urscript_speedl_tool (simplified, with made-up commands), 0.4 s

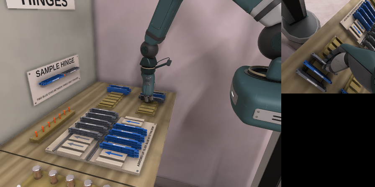R 66 382 809, 16 80 58, -21 60 -77, 5, tips 15 36 125, 24 57 125, 6 56 125. Base. Camera 414, 2 41 91, 100 -4 0

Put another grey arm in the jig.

speedl(in_tool([0.000, -0.009, -0.038, 0.00, 0.00, 0.00]), a=5)
rq_move(255)
set_thumb([0.000, 0.000, 0.000])
set_index([0.000, 0.000, 0.000])
set_middle([0.000, 0.000, 0.000])
set_base([0.000, 0.000, 0.000])
